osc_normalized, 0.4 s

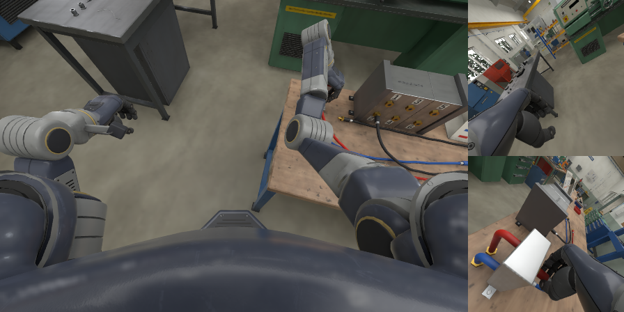R 589 -347 990, -5 2 -100, -22 -98 -1, 11, tips 11 33 124, 20 60 126, 2 59 126, -12 56 122, -28 54 109. L 381 300 1098, 21 -1 -98, -98 0 -21, 25, tips 15 -27 124, 21 -67 125, 5 -67 125, -12 -68 121, -27 -70 109. Base. Head 0 66. Camera 86 2 1521, 41 0 -91, 0 -100 0

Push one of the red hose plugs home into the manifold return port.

[-0.087, 0.010, -0.016, 0.000, 0.000, 0.000, 1.00, 0.000, 0.000, 0.000, 0.000, 0.000, 0.000, 0.000, 0.000, 0.000, 0.000, 0.000, 0.000, 0.000, 0.000, 0.000, 0.016, -0.003, -0.005, 0.000, 0.000, 0.000, 0.47, 0.000, 0.000, 0.000, 0.000, 0.000, 0.000, 0.000, 0.000, 0.000, 0.000, 0.000, 0.000, 0.000, 0.000, 0.000, 0.004, -0.001, 0.002, 0.000, 0.000]
